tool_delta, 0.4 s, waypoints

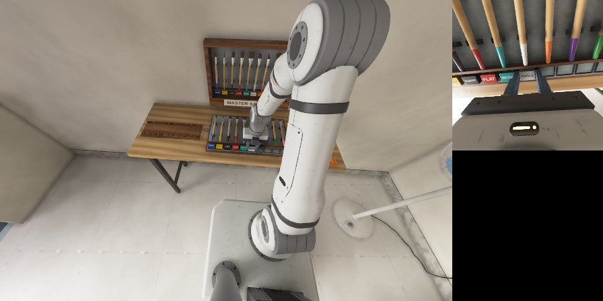R 134 634 444, 0 100 0, 100 0 -10, 34. Base. Camera 655, 0 83 56, 100 0 0

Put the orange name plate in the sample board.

R499510472500500505507 B500500500
